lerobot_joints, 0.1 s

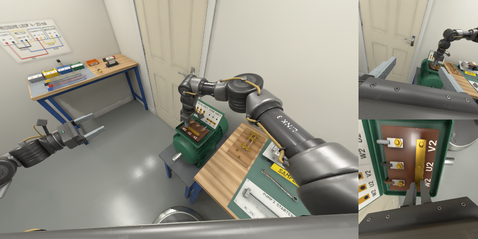R joints 88 0 -111 55 -72 11 -92, 616 -75 76, 0 0 -100, -86 52 0, 12. L joints -9 50 20 120 -41 13 -119, 490 348 262, 71 -71 -7, -70 -71 5, 110. Torso joints 813. Camera 129 -3 658, 68 -3 -74, -4 -100 0
{"right_j1.pos": 88.4, "right_j2.pos": -0.3, "right_j3.pos": -110.9, "right_j4.pos": 54.7, "right_j5.pos": -71.8, "right_j6.pos": 10.6, "right_j7.pos": -91.8, "right_grip.pos": 11, "left_j1.pos": -9.3, "left_j2.pos": 50.0, "left_j3.pos": 20.2, "left_j4.pos": 120.1, "left_j5.pos": -40.9, "left_j6.pos": 13.4, "left_j7.pos": -119.2, "left_grip.pos": 100, "t1.pos": 813.1}

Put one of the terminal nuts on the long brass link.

{"right_j1.pos": 88.0, "right_j2.pos": -0.6, "right_j3.pos": -110.5, "right_j4.pos": 53.5, "right_j5.pos": -72.1, "right_j6.pos": 10.5, "right_j7.pos": -61.5, "right_grip.pos": 0, "left_j1.pos": -9.1, "left_j2.pos": 50.0, "left_j3.pos": 20.0, "left_j4.pos": 119.9, "left_j5.pos": -41.0, "left_j6.pos": 13.4, "left_j7.pos": -119.1, "left_grip.pos": 100, "t1.pos": 812.7}
